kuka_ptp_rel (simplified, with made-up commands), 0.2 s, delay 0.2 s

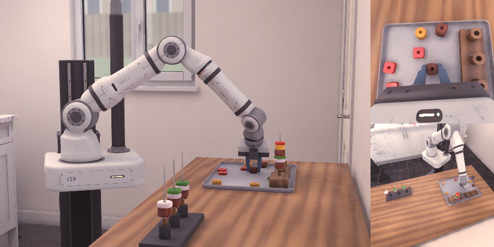R joints -72 50 86 41 50 66, 150 625 24, -46 19 -87, 39 92 -1, 28. Torso joints 510. Base. Camera 1973 -102 432, -96 25 -12, 25 97 0

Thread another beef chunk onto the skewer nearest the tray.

PTP_REL {A1 0.10, A2 -1.73, A3 0.08, A4 -0.90, A5 1.31, A6 1.30}
GRIP(27.2)
